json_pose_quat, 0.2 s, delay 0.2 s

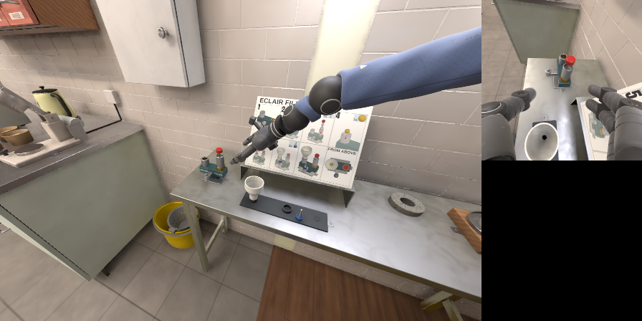R 705 62 215, 34 63 -70, 91 -40 9, 94, tips 0 -59 177, 15 57 178, -15 57 178. Camera 144 5 563, 82 9 -57, 11 -99 0
{"arm": {"position": [0.705, 0.062, 0.215], "rotation": [0.178, -0.761, -0.519, -0.346], "gripper": 0.094, "thumb": [0.000, -0.059, 0.177], "index": [0.015, 0.057, 0.178], "middle": [-0.015, 0.057, 0.178]}}

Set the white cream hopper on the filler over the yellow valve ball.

{"arm": {"position": [0.663, 0.006, 0.183], "rotation": [0.204, -0.763, -0.504, -0.350], "index": [0.015, 0.058, 0.178], "middle": [-0.015, 0.058, 0.178]}}
